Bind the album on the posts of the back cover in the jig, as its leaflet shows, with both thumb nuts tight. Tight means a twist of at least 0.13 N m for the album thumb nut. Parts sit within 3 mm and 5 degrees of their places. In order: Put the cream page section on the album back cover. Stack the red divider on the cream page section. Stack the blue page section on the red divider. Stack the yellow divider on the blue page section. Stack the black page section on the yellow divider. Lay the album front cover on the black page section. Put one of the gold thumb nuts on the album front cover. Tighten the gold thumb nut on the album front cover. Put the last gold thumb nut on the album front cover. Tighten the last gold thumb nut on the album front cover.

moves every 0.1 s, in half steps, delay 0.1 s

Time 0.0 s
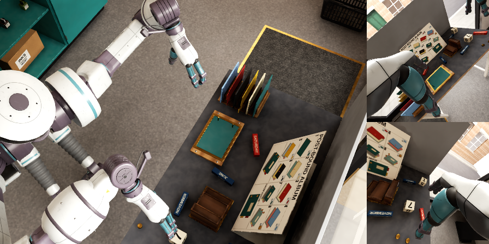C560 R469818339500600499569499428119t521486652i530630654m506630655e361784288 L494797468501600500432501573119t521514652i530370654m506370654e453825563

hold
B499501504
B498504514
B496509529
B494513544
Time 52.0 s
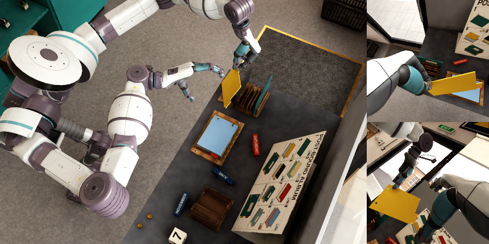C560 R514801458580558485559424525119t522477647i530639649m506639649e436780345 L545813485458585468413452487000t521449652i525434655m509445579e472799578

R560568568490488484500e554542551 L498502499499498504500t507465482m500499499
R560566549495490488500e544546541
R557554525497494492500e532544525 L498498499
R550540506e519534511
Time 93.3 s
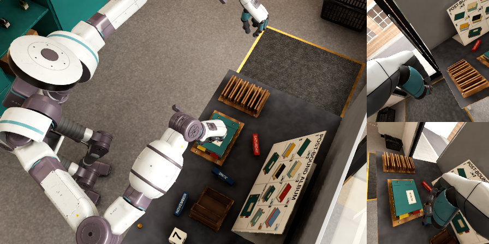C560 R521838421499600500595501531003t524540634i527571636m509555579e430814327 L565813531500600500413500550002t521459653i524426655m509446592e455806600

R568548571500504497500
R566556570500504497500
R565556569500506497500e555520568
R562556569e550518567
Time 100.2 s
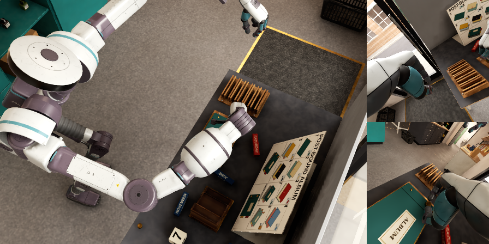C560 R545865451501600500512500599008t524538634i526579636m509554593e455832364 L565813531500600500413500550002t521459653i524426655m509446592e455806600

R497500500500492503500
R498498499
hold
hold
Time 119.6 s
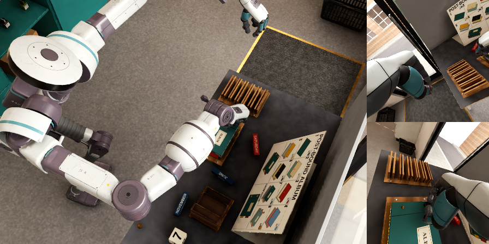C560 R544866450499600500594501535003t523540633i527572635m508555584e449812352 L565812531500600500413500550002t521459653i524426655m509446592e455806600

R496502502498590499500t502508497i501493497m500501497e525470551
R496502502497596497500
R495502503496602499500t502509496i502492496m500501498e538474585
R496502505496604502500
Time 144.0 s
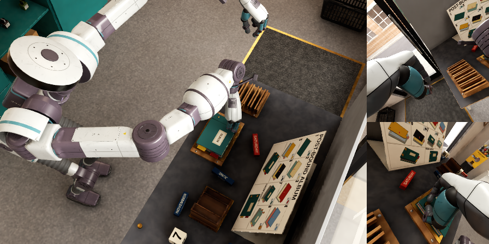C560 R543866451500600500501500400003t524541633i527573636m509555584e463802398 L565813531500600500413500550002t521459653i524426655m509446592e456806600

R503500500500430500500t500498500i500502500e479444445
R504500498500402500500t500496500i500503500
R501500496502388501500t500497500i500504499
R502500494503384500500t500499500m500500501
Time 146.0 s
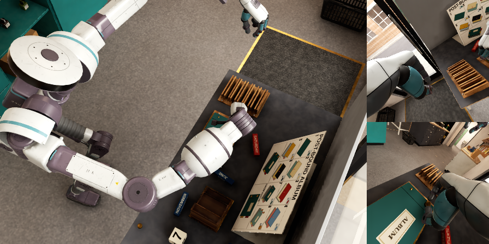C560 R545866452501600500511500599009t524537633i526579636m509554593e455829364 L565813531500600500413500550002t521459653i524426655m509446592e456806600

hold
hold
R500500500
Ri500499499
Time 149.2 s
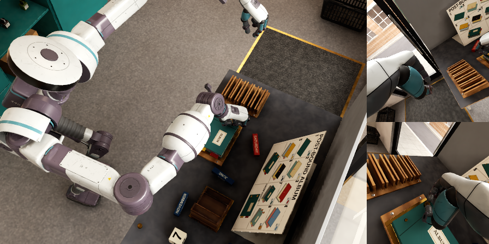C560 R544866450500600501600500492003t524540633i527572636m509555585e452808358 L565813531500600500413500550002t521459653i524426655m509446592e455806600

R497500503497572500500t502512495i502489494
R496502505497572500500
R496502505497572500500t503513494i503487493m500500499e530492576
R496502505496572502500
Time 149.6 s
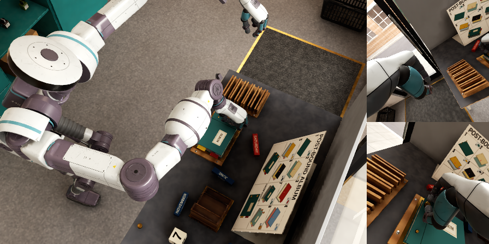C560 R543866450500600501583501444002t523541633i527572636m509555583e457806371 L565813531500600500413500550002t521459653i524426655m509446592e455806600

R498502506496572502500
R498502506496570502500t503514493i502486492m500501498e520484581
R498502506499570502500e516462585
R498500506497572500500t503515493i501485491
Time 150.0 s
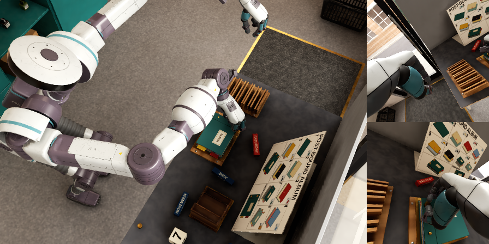C560 R543866450500600501545500411003t523541633i529572636m509555582e461803386 L565812531500600500413500550002t521459653i524426655m509446592e455806600

R499500507499572502500e519510582
R500502506497572503500t503516492i503484490m500500499e513510580
R499500504499552502500
Rt503517491i504483489m500500499
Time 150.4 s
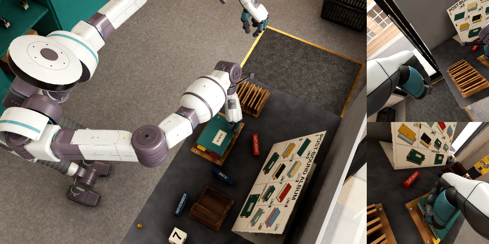C560 R543866451500600500497500400003t524541633i527572636m509556580e463804400 L565813531500600500413500550002t521459653i524426655m509446592e456806600

hold
hold
R500500503499492502500t503516492i504484490m500500499e499490502
R502500501499480502500t501507497i501492496
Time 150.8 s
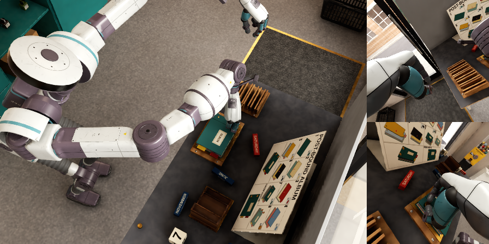C560 R542866451500600500492500400003t524541633i527572636m509556580e463803400 L565812531500600500413500550002t521459653i524426655m509446592e456806600

R503500500500470500500t499500500i498500500m500500501
R503500500502458501500t500499500m500500501e489474461
R500500500502430501500t501498500i499501500e479446442
R503500497500402500500i499501500 Le500496500
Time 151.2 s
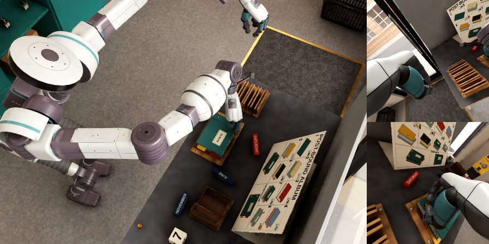C560 R543866451499600500518500402003t524541633i528573636m509556580e461797393 L565813531500600500413500550002t521459653i524426655m509446592e456807600

R503500497503388500500t500497500i499502500e467476388
R503500497503384500500t500496500i499505499
R504504495503384500500t500497500i499505499m500499502e461514377
R507500498503384500500t500499500m500499504e456516383
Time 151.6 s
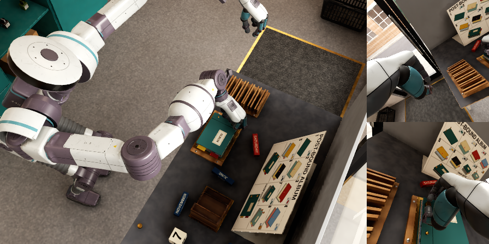C560 R543867451499600498583500444009t524537633i527577636m509555580e454794371 L565813531500600500413500550002t521459653i524426655m509446592e456806600

R504498498504394501500t500501500m500499507
R504498498506404500500m499500507e468532420
R504498498506412500500m499500507
R504498498506420500500i500499500m500500505
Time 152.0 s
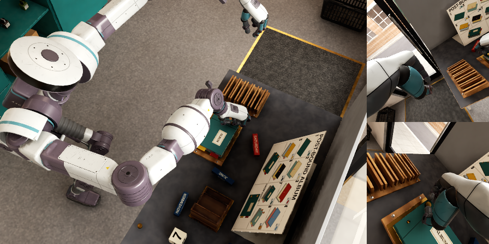C560 R544866451500600498599501514009t524537633i526579635m509554588e448799355 L565812531500600500413500550002t521459653i524426655m509446592e455806600

R503502500504426501500
R504500501504428501500m500500502e500550484
R503502503504428501500
R503500503503430503500e513572509
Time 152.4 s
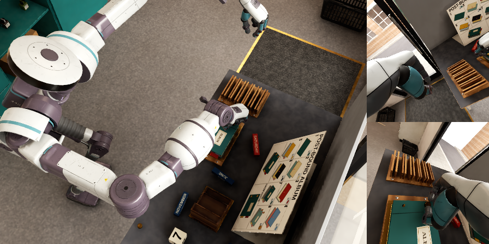C560 R544866451500600498578501563008t524537633i526579635m509554592e448809351 L565813531500600500413500550002t521459653i524426655m509446592e456806600

R502500501503430503500e522600524
R500502503503424503500e527600542
R502506501503418503500
R500502503503424503500
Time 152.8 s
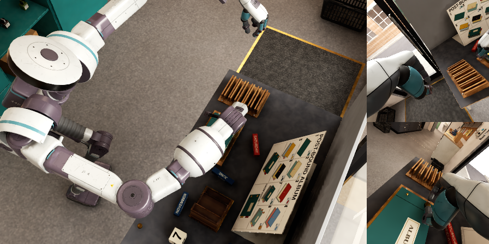C560 R545866451501600500536500593008t524537633i526579635m508554593e453827358 L565813531500600500413500550002t521459653i524426655m509446592e455806600

R499500504500454503500
hold
R498498499499498502500
hold
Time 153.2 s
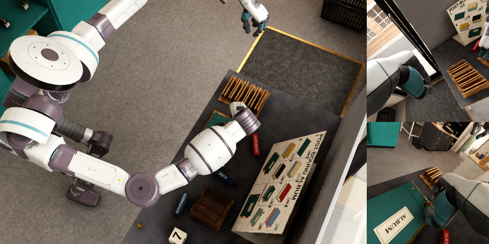C560 R545866452500600500509500600008t524537633i526579635m508554593e455829364 L565813531500600500413500550002t521459653i524426655m509446592e456806600

Rt500502500i500498500
R502502501t500504500i500495500
R502502504500502500500t500504500
Rt500504500i501495500
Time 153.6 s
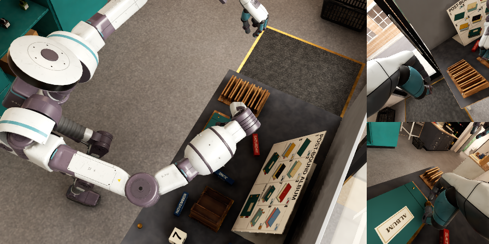C560 R545866452500600500509500600005t524540633i526575635m508554593e456829365 L565813531500600500413500550002t521459653i524426655m509446592e456806600

R500500500500502500500t500499500i501495500
R500500500500504500500i500495500
R500502500500506500500t501503498i501497498m500500499
Rt501505498m500500498
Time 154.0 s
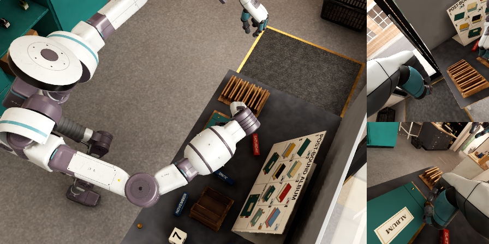C560 R545866452500600500511500599004t524538634i527571636m508554593e455829364 L565813531500600500413500550002t521459653i524426655m509446592e455806600

R501502498500506500500t501507498i501497498m500500497
R500500500500508500500
R500500500500510500500m500500498
R500502500500510500500i500495498m500500498
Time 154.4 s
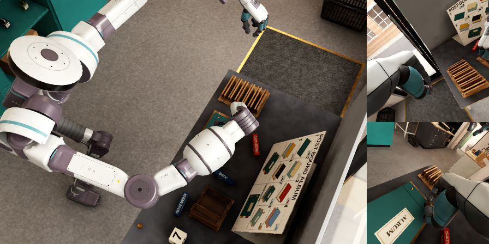C560 R545866452500600500516500599003t524540633i527572636m508554590e455829362 L565813531500600500413500550002t521459653i524426655m509446592e455806600

R500502500500514500500
R500502500500520500500t502507497i501494497m500500498e492490482
R500502500500524500500
R500502500500530500500t502508497i501493497m500500498
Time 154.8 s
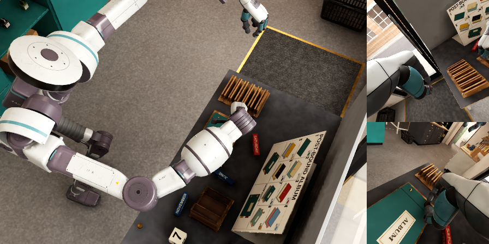C560 R545866452499600500528500596003t523540633i527572636m509554587e453827359 L565812531500600500413500550002t521459653i524426655m509446592e455806600

R498502499500538500500
R500502497498548499500t503509496i501492496e483474467
R500502497498558499500
R500502497498566499500t504510496i502491496m500500499
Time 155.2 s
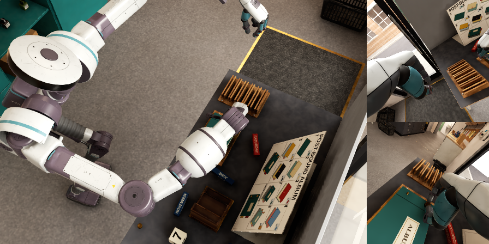C560 R545866451499600499554501584003t522540633i527572635m509554586e450822353 L565813531500600500413500550002t521459653i524426655m509446592e455806600

R497500497501570498500e485456477
R496500499500572497500t504512496m500500498
R496502499498572499500t504512495i501490495
R497502500498572499500e505462515
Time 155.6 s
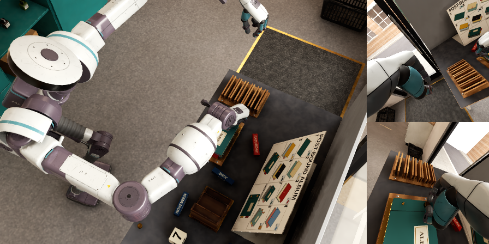C560 R545866451499600500588501548002t522541634i528572635m509554584e448814351 L565813531500600500413500550002t521459653i524426655m509446592e456806600

R497502500498572499500t505513494i502489494m500501499
R496502502498572499500
R496502502498572499500e522476545
R495500503497572500500t506514493i502487493m500500499
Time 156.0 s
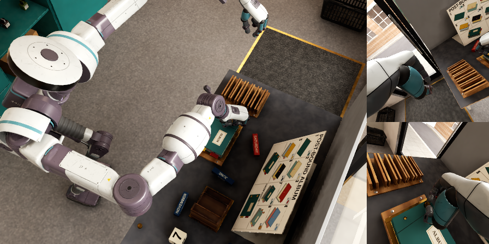C560 R544866450499600501600501499002t521541634i527572635m509555583e451808357 L565813531500600500413500550002t521459653i524426655m509446592e456806600

R495500503497572500500
R496500505496572499500t507515493m500500498e529482570
R495500506496574499500
R495500506497574500500t508517492i503486492
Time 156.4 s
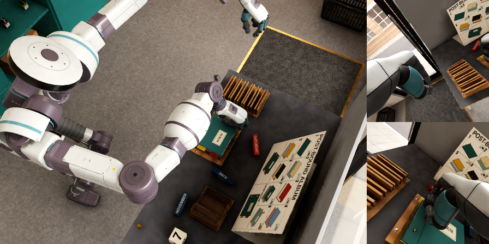C560 R543866450500600501587500450002t521541634i527571635m509555582e456806369 L565812531500600500413500550002t521459653i524426655m509446592e455806600

R496502507496566502500e525502572
R498500506496550502500t508518491i503485491m500500499e519498558
R499502507497534500500
R499502507499526502500t509519490i503483490m500501498
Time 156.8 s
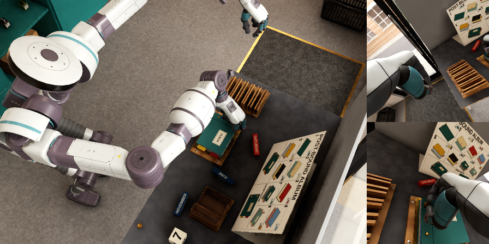C560 R543866450500600500560500420002t520541634i527572636m509555581e460806379 L565813531500600500413500550002t521459653i524426655m509446592e456806600

R498502506499524502500e510488538
R499502507499524502500e507476538
R499502507499530502500e508470546
R501500508499548502500e510486559
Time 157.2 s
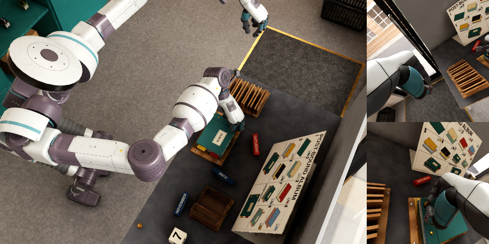C560 R542866450500600500545500411002t519542634i527571635m509556579e461803385 L565812531500600500413500550002t521459653i524426655m509446592e455806600

R502500507497558500500
R502500507497548500500e511508554
R503500508499534502500
R503500508500526500500t512518490i503485492
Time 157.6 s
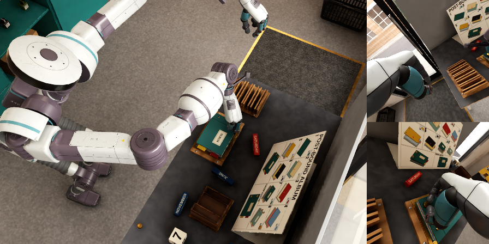C560 R542866450500600500513500401001t518542634i527571635m509556579e463803395 L565813531500600500413500550002t521459653i524426655m509446592e455806600

R505500507500526500500
R505502507499526502500e504502535
R505500507499522502500e503490534
hold
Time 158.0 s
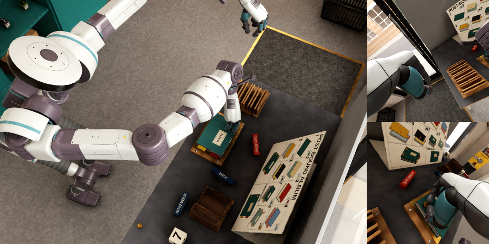C560 R542866451500600500495500400000t518543633i528571635m509556579e463804400 L564812531500600500413500550002t521459653i524426655m509446592e455806600

R506500505500504500500
Rt513517490
Rt508516491i503484490
R502502501
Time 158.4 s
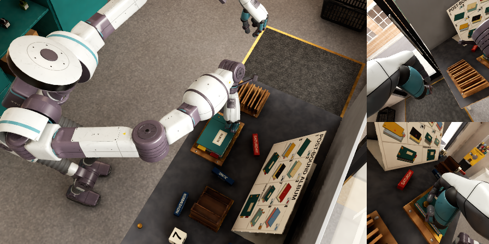C560 R542866451500600499492499400000t518543633i528571635m509556579e463803400 L565812531500600500413500550002t521459653i524426655m509446592e455806600

hold
hold
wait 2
R500500500500500500500
hold
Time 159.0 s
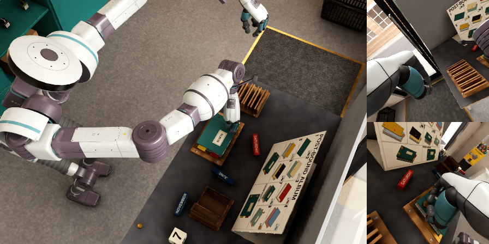C560 R541867450500600499492499400000t518544633i527570635m509556579e463803399 L565812531500600500413500550002t521459653i524426655m509446592e455806600

R502500501
Rt508518491i503483491
hold
R506500502502494501500t507515492i502486492m500499501
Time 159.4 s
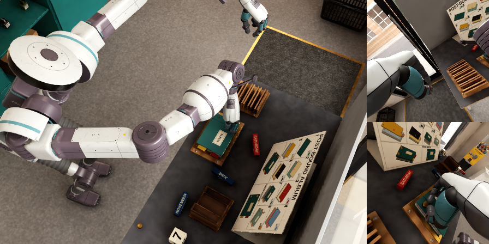C560 R541867450500600499491499400000t519545633i528569635m509556579e463803399 L565812531500600500413500550002t521459653i524426655m509446592e455806600

R510500506502484501500t506505497i499496496m500499506
R513500506502474501500t505495500i497506499m500498510
R513500506500464500500t505492501i498509500m500500507
R512498505500442500500t506491502i498510501m500500507e483450462 Le500502500
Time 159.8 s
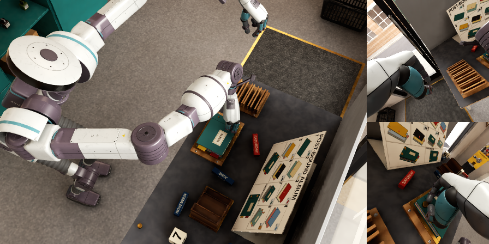C560 R542867451500600500504500400000t519543633i527572634m509554587e463802396 L565812531500600500413500550002t521459653i524426655m509446592e455806600

R507500498502412501500t504495501m500500505e473436430
R502496494502390501500t501499500i498502500
R501496493503384500500i500499500
R504498495503384500500
